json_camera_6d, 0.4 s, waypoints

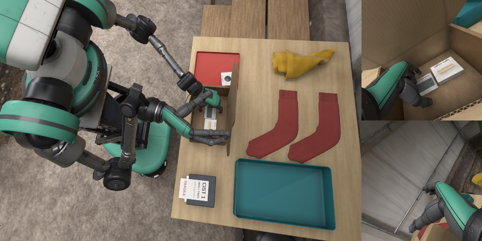R 90 -17 555, 94 -32 7, 33 89 -30, 96, tips 15 -12 123, 21 106 124, 4 106 125, -13 107 122, -28 104 102. L 139 -44 1027, 7 45 89, -99 -9 13, 51, tips 15 -1 124, 15 -92 125, 6 -44 74, -10 -41 64, -22 -40 57. Base. Camera 996, -10 -29 -95
{"right": {"position": [0.090, -0.017, 0.555], "rotation": [-0.033, -0.311, -0.950, 0.328, 0.894, -0.305], "gripper": 0.096, "thumb": [0.015, -0.012, 0.123], "index": [0.021, 0.106, 0.124], "middle": [0.004, 0.106, 0.125], "ring": [-0.013, 0.107, 0.122], "little": [-0.028, 0.104, 0.102]}, "left": {"position": [0.139, -0.044, 1.027], "rotation": [-0.141, 0.887, -0.439, -0.987, -0.093, 0.128], "gripper": 0.051, "thumb": [0.015, -0.001, 0.124], "index": [0.015, -0.092, 0.125], "middle": [0.006, -0.044, 0.074], "ring": [-0.010, -0.041, 0.064], "little": [-0.022, -0.040, 0.057]}, "base": [0.000, 0.000, 0.000]}

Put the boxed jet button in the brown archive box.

{"right": {"position": [0.094, -0.012, 0.561], "rotation": [-0.030, -0.330, -0.944, 0.359, 0.877, -0.318], "gripper": 0.096, "thumb": [0.015, -0.007, 0.124], "index": [0.021, 0.101, 0.125], "middle": [0.004, 0.100, 0.125], "ring": [-0.013, 0.102, 0.122], "little": [-0.028, 0.100, 0.104]}, "left": {"position": [0.139, -0.047, 1.019], "rotation": [-0.137, 0.887, -0.441, -0.988, -0.089, 0.126], "gripper": 0.051, "thumb": [0.015, -0.001, 0.124], "index": [0.015, -0.092, 0.125], "middle": [0.006, -0.044, 0.074], "ring": [-0.010, -0.041, 0.066], "little": [-0.022, -0.040, 0.059]}, "base": [0.000, 0.000, 0.000]}
